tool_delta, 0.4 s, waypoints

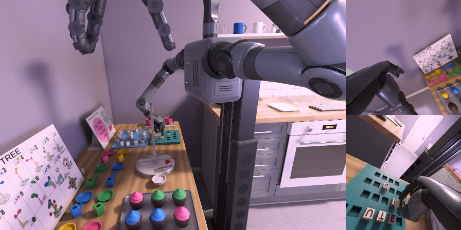R -105 472 1083, 0 100 0, 97 0 -26, 6, tips 16 29 123, 25 60 125, 6 45 63, -14 43 56. L -63 -22 281, 0 100 0, 97 0 23, 96, tips 17 13 122, 29 -106 123, 6 -107 125, -18 -107 121. Base. Camera 549, -1 31 95, 100 3 0

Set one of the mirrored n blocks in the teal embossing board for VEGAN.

R506558508499500501494t503512497i499489496m500500500r500500500 L500500500 B500500500
